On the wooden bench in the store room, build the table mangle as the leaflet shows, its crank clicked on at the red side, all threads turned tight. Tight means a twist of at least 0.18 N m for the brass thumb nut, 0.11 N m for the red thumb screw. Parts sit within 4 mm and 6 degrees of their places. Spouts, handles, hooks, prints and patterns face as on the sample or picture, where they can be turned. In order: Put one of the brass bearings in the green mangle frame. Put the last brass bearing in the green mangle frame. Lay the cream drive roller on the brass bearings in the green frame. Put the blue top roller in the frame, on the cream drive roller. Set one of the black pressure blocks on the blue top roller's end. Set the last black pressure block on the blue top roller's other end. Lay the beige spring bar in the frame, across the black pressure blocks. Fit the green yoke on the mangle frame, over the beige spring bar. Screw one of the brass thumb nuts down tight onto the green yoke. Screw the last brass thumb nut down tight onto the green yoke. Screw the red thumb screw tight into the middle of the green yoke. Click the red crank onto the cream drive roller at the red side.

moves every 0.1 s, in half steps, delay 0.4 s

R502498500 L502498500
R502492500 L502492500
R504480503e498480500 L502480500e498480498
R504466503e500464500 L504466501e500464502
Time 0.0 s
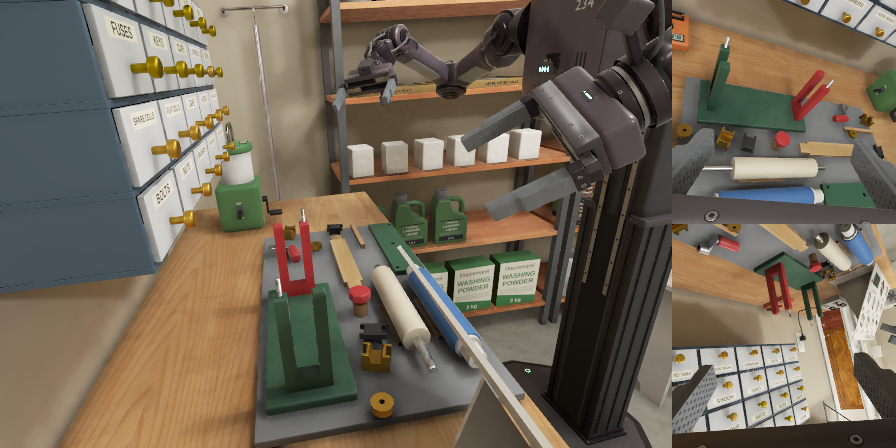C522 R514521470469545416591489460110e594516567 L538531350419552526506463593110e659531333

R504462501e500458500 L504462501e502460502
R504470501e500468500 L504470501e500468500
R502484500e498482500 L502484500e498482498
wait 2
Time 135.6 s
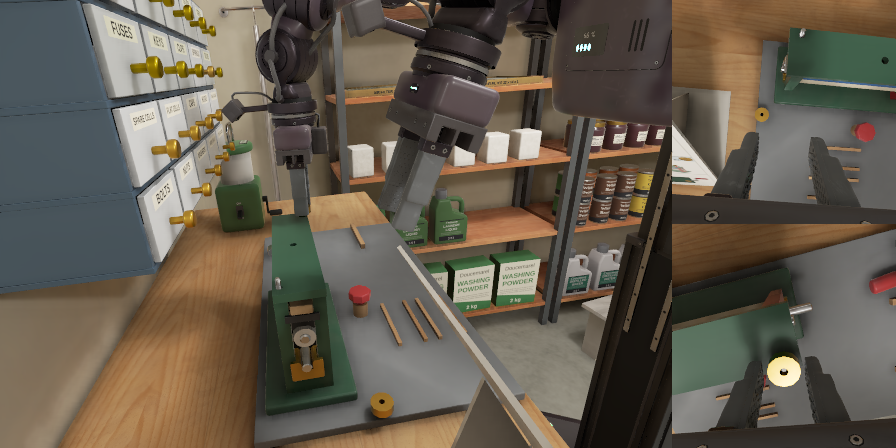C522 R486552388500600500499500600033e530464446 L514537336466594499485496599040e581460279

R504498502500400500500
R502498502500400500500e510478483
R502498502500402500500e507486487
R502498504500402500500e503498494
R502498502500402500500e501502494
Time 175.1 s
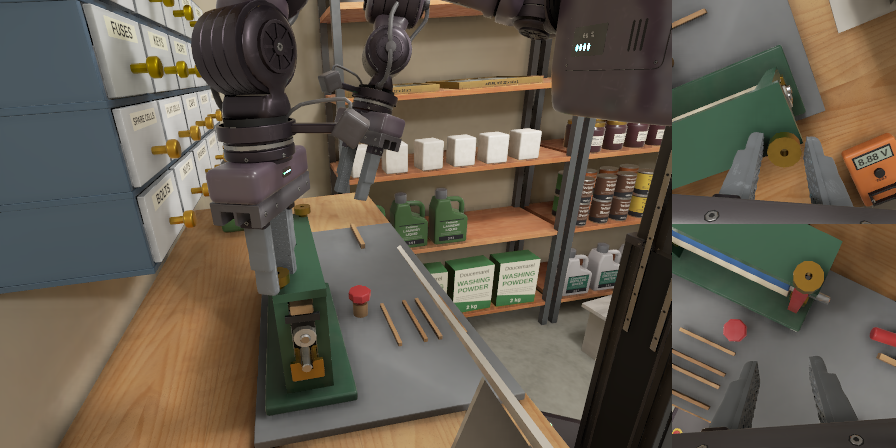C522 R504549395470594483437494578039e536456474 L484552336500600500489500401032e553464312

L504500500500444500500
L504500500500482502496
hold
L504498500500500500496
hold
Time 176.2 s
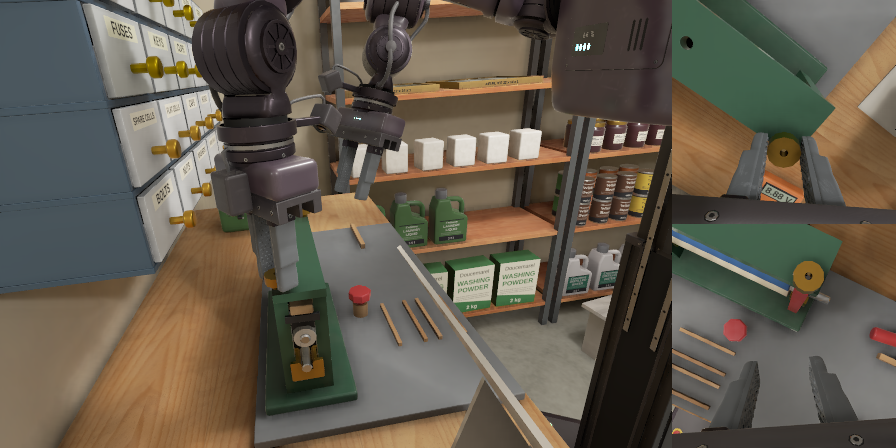C522 R504549395470594483437494578039e536456474 L484552336500600500566500425026e552467311

L504498500500542500500e497490514
L504498500500580500500
L504498500500596500500
L504498500500598500500
L504498500500600500500e498480518
L504498500500600500500
L504498500500598500500
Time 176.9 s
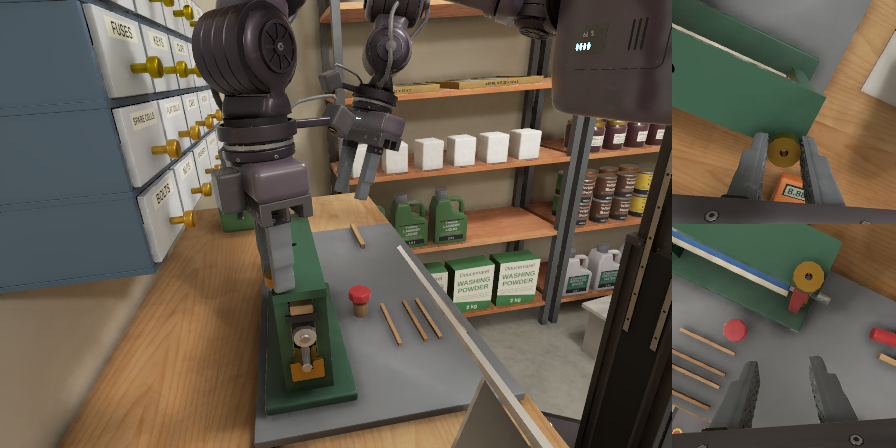C522 R504549395470594483437494578039e536456474 L484552336500600500539500408025e553465312

L504498500500598500500e497498512
L504498500500598500500e495506510
L504498500500600500500e495508508
L504498500498600500500
L504498502498592500500e495506512
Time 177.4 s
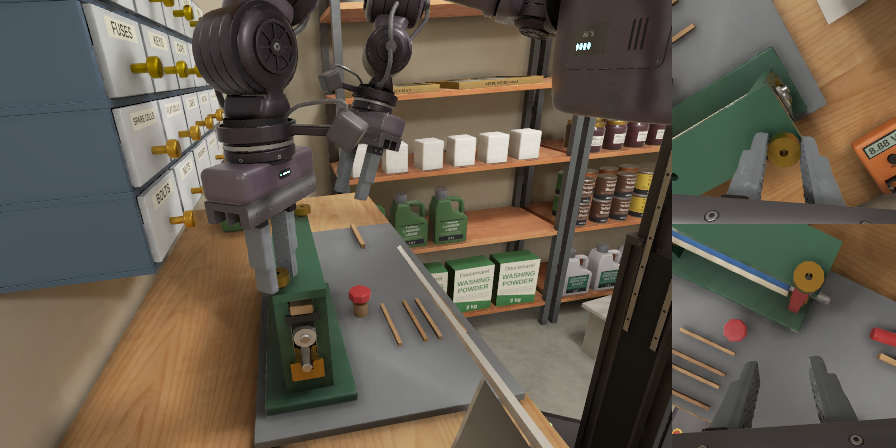C522 R504549395470594483437494578039e536456474 L484552336500600500447500415025e553459314

L506498503500556500500
L506498503500518500500
hold
L506498503500500500500
L506498503500506500500
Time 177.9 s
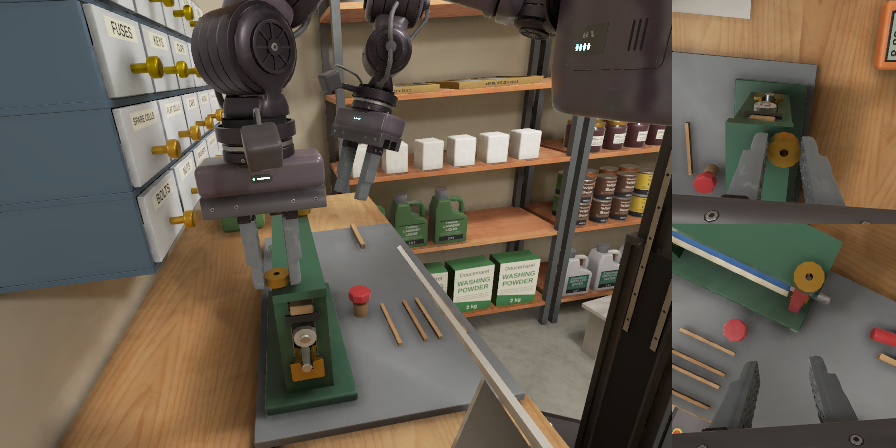C522 R504549395470594483437494578039e536456474 L483552336500600500400500492025e553459314

L506498503500542500500e497504506
L506498503500582500510e495506508
L506498503500598500507e495508506
L506498503500594500500
L506498501500558500500e495508508
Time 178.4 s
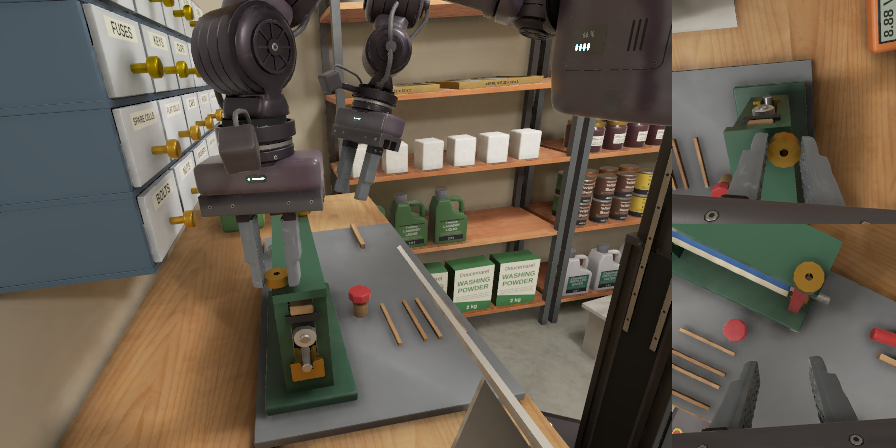C522 R504549395470594483437494578039e536456474 L483552336500600500400500503025e553459314

L504496500500512500500
L504498498500460500500
L502500500500420500500
L502502498500402500500
L504500498500400500500
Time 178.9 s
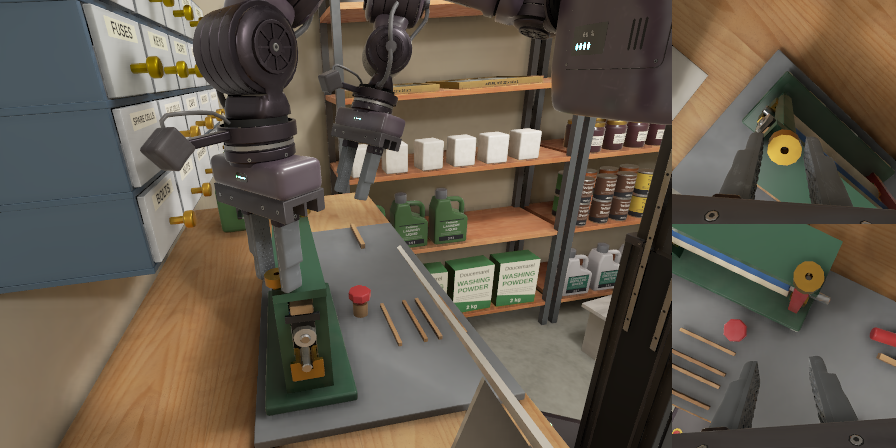C522 R504549395470594483437494578039e536456474 L484552336500600500429500570032e553459314

L504498500500400500500e495514506
L504498500500400502500e495506508
L504496500500400502500e495508506
L504498500502400500500e495504510
L504500500502400500500e495500512
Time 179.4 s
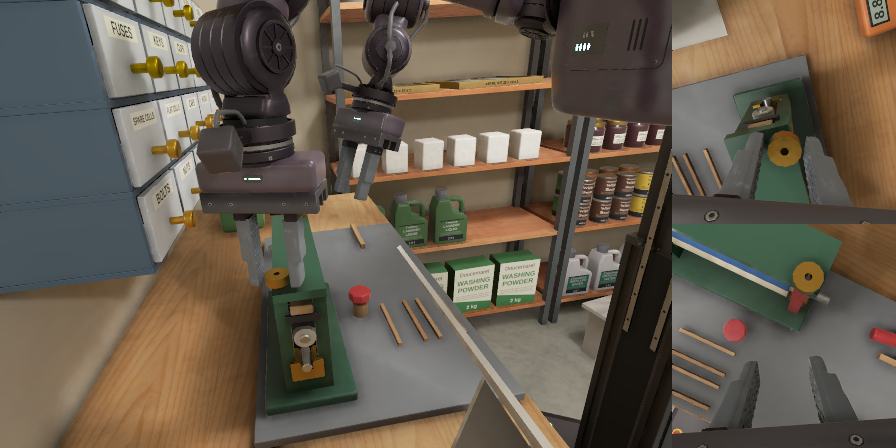C522 R504549395470594483437494578039e536456474 L484552336500600500400500499032e553464312

L504498500500400500500e495504512
L504498498500400500500e495504510
L504498500500402500500e495506510
L504498500500402500500e495508510
L504500500500400500496
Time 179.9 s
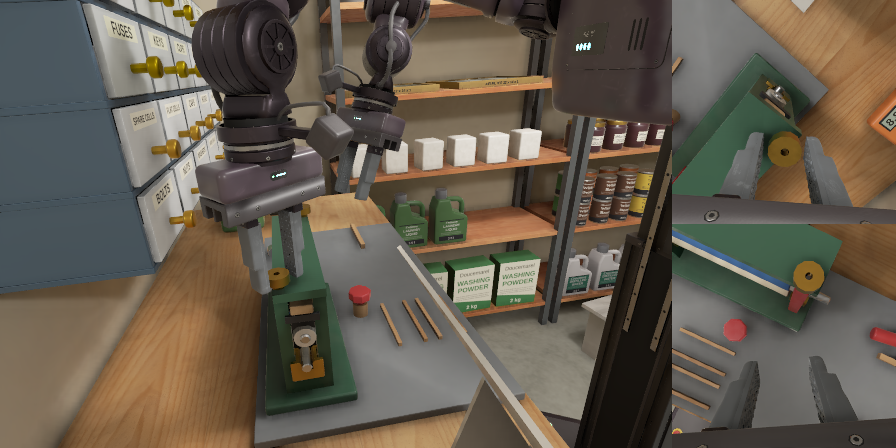C522 R504549395470594483437494578039e536456474 L484552336500600500444500417032e553464312

L504500500502400500500e496516504
L504500498502408500496
L504498500500444500500
L504498500500482500496
hold
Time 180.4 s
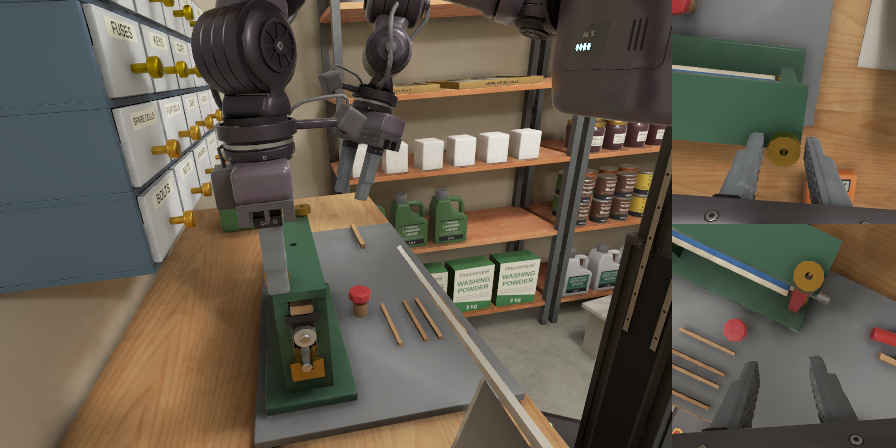C522 R504549395470594483437494578039e536456474 L484552336500600500536500407032e553466311

hold
L504500500500500500496
hold
L504498500500500500496
hold
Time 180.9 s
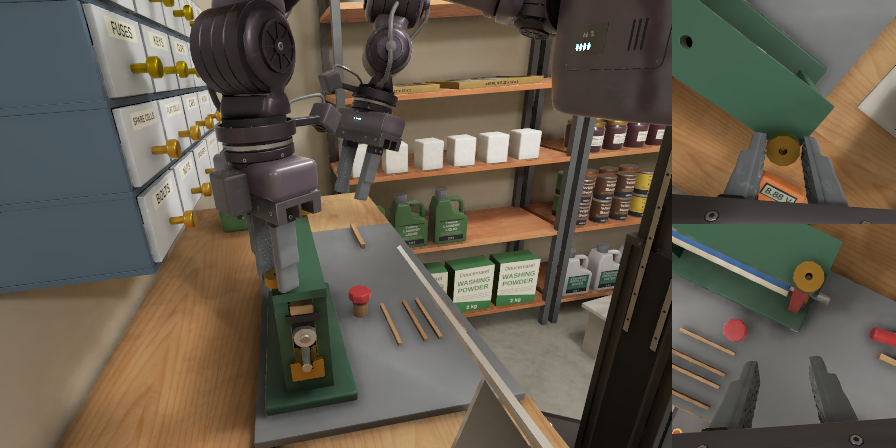C522 R504549395470594483437494578039e536456474 L483552336500600501566500425026e552467311

L504498500500500500496
L504498500498500500505
hold
hold
L504498500500542500500
L504498500500586500500
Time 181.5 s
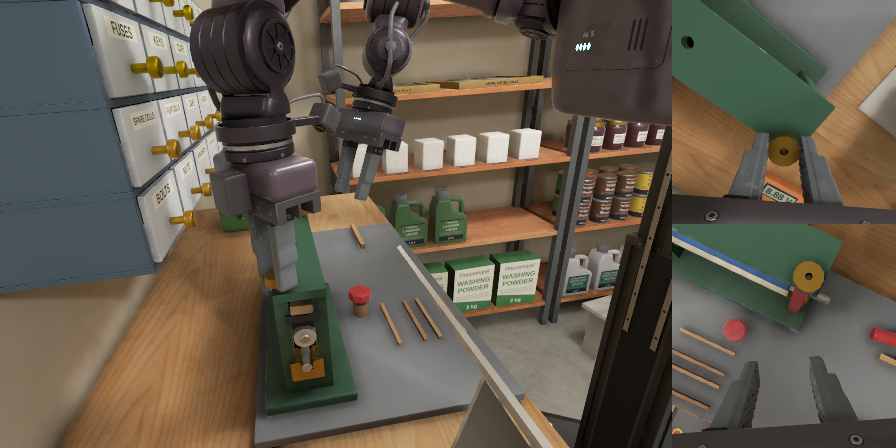C522 R504549395470594483437494578039e536456474 L483552336500600501566500425024e552467311

L504498500500598500500
L504498500500598500500e498482516
L504498500500600500500
L504498500500600500500
L504498500500598500500e500480516
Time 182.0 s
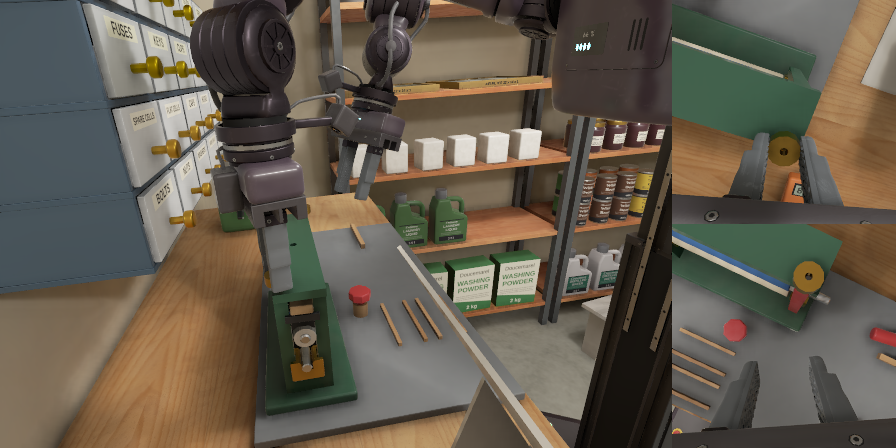C522 R504549395470594483437494578039e536456474 L483552336500600500530500405024e552466312

L504498500500598502500
L504498500500598502500e497498510
L504498500498600500500e495508510
L506498501498600500500e495508508
L506498501500592500500
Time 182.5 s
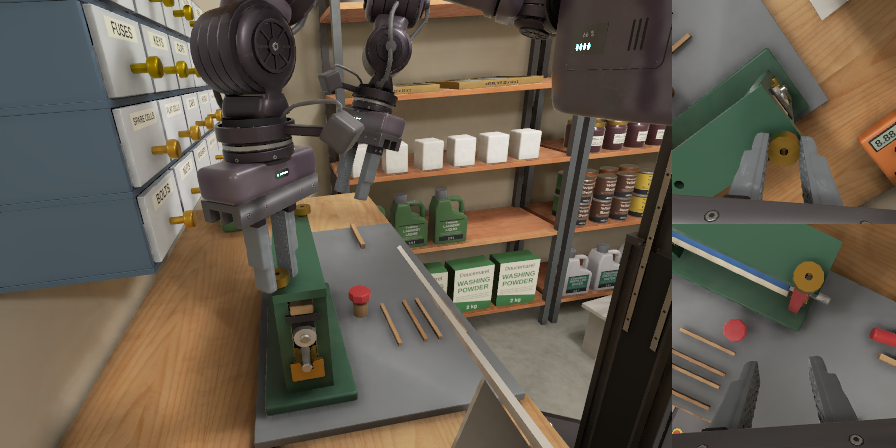C522 R504549395470594483437494578039e536456474 L483552336500600501432500427024e553458314

L506498501500556500500
hold
hold
hold
L506498501500544500500e496512504
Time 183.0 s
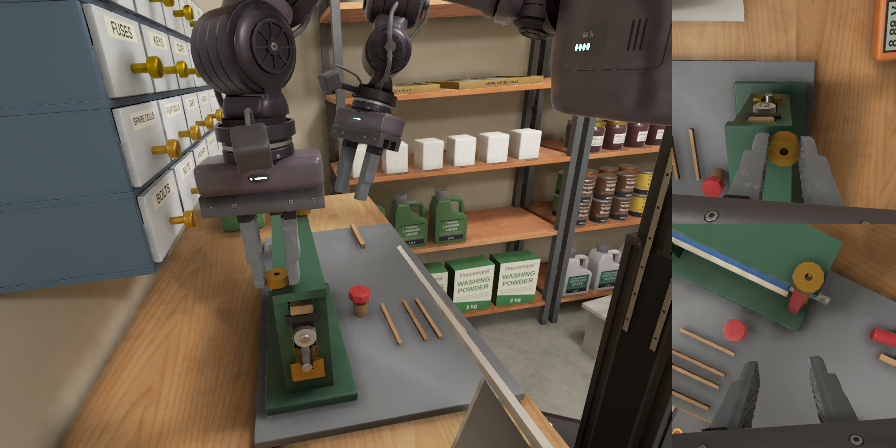C522 R504549395470594483437494578039e536456474 L483552336500600500400500497024e553458314

L506498501500586500510e493514505
L506498501500598500509e495510506
L506498501500594500500
L506498501500558500500
L506498501500512500500
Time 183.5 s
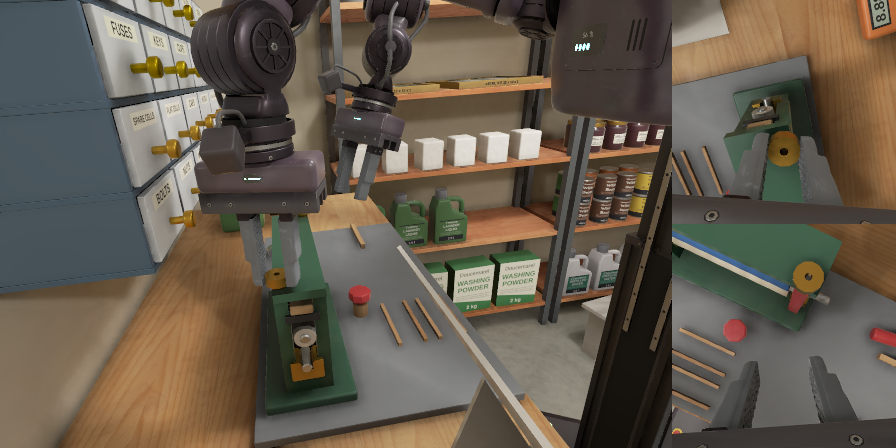C522 R504549395470594483437494578039e536456474 L483552336500600500403500524024e553458314

L502498500500460502500
L502500500500420502500
L502500498500402500500
L504500498500400500500
L504498500500400500500e494522503
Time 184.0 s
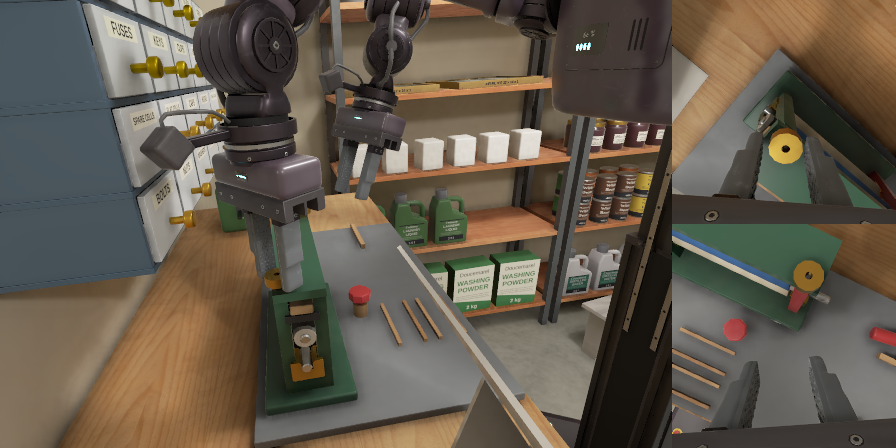C522 R505549395470594483437494578039e536456474 L484552336500600500425500566033e553458315

L504498500502400500500
L504498500500400500500e495508510
L504500498500400500500e495502512
L504498500500402500500e495500513
L504498500500400500500
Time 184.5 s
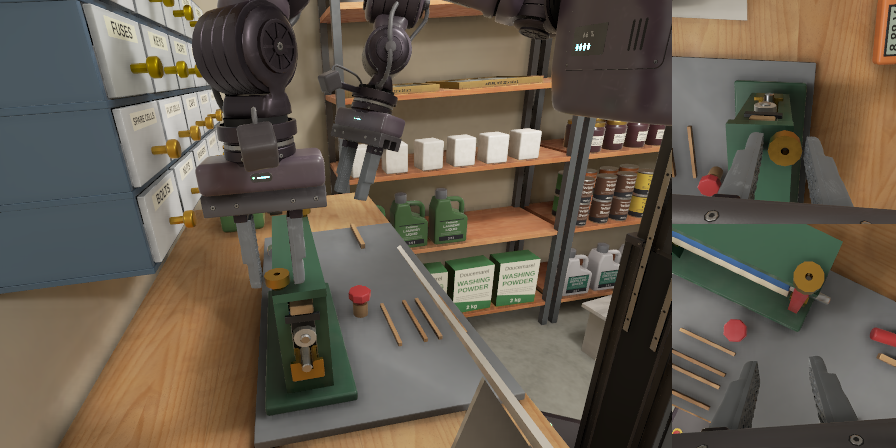C522 R504549395470594483437494578039e536456474 L484552336500600500402500479033e553464312

L504498500500400500500e497504508
L504500498502400500500e497500508
L504498500502400500500e495506508
L504498500500400500496
L504498500500402500500
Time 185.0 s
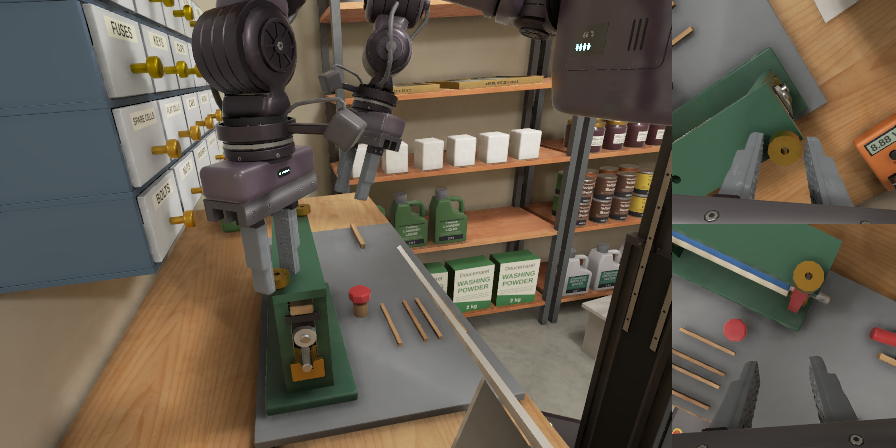C522 R504549395470594483437494578039e536456474 L484552336500600500461500408033e553465312

L504500500500408500496
L504500500500442500496
hold
L504498500500498500496
hold
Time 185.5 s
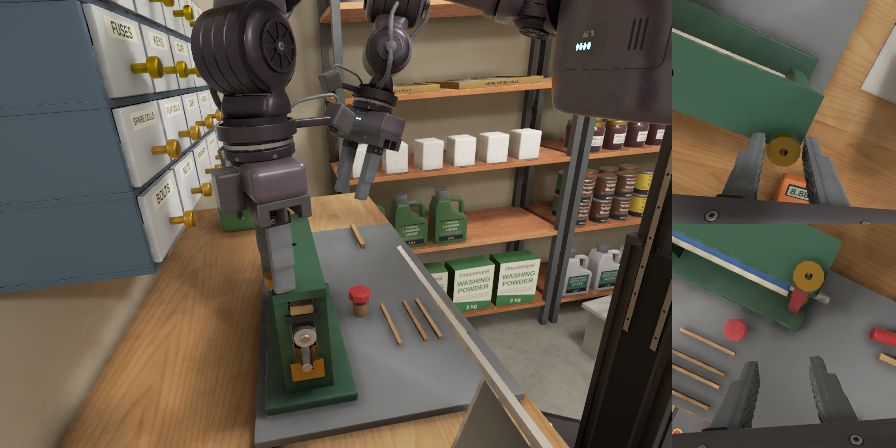C522 R504549395470594483437494578039e536456474 L484552336500600500553500415029e552467311

L504498498500500502496
L504498498500500502505
hold
hold
hold
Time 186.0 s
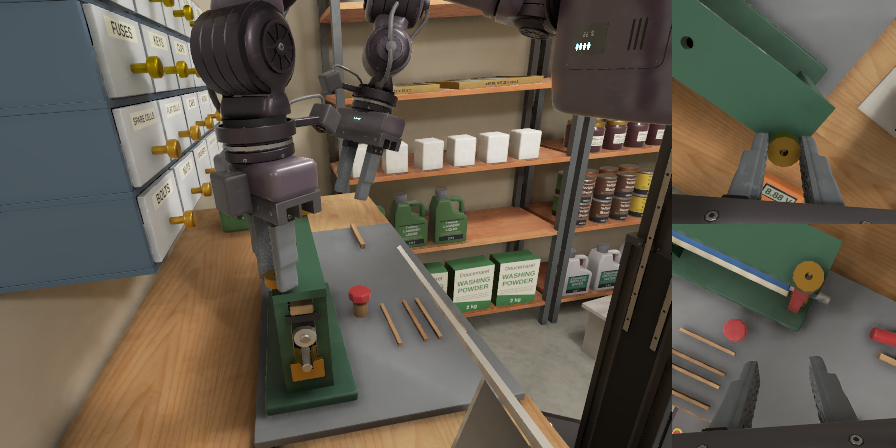C522 R504549395470594483437494578039e536456474 L484552336500600500566500425024e552469310

L504498500500544500505e496488516
L504498500500586500500
L504498500500598500500
L504498500498598500500
L504498500498598500500
L504498500500600500500e498478518
L504498500500600500500
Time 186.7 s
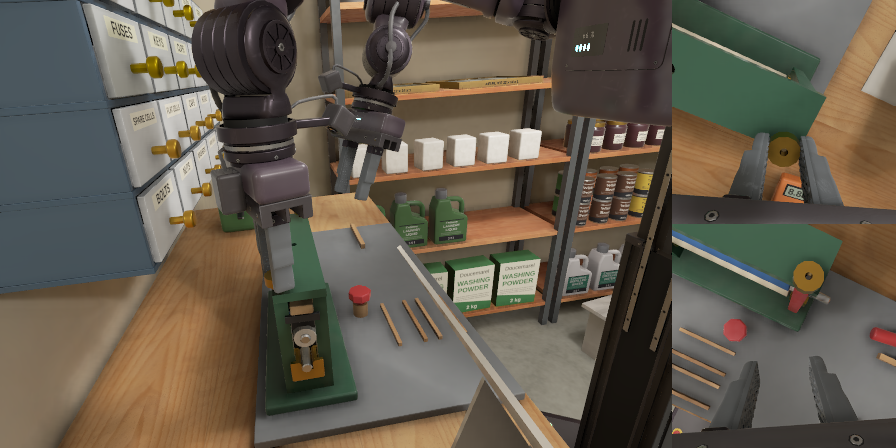C522 R504549395470594483437494578039e536456474 L484552336500600500539501408024e553466311

L504498500498598500500
L504498500498598500500e496496516
L504498500500600500500e497504508
L504498500500600500500
L504496500500592500500e497504508
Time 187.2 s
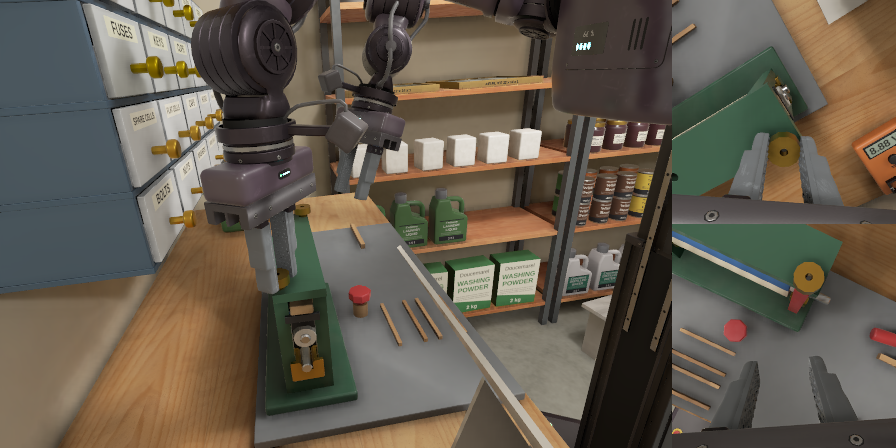C522 R504549395470594483437494578039e536456474 L484552336500600501447500415024e553460313

L506496501500556502500
hold
L506496503500502500500
hold
hold
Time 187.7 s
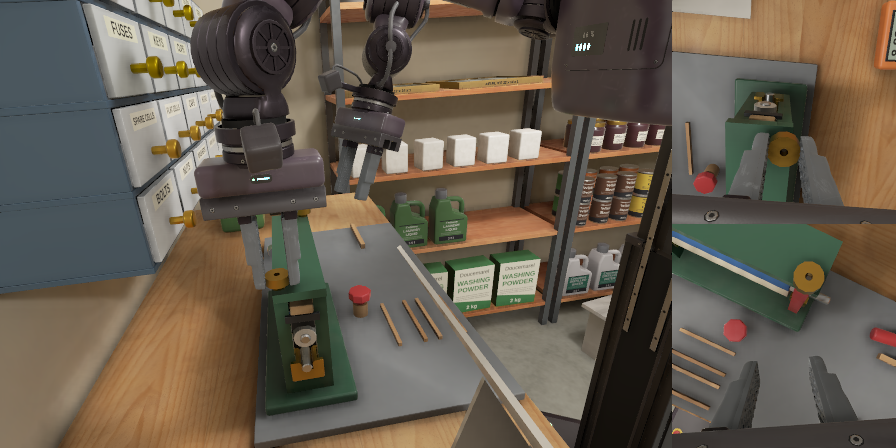C522 R504549395470594483437494578039e536456474 L483552336500600500400500497024e553459314

L506496503500542500500e495508508
L506496501500586500510
L506496501500600500509e495506508
L506496501500594500500e493512507
L506496501500558500500
